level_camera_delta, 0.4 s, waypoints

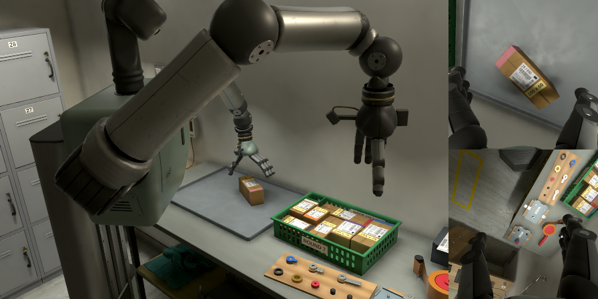R 280 392 804, 0 100 0, 18 0 98, 126, tips 0 -75 145, 23 74 147, 0 74 147, -23 74 147. L 53 761 1598, 7 97 -22, -84 18 52, 126, tips 0 95 131, 23 -94 134, 0 -94 134, -23 -94 134. Base. Camera 869, -3 37 93, 100 7 0

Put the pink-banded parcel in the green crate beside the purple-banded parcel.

R500500500500500500500 L499498499510526497500t500500499i500500500m500500500r500500500 B500500500
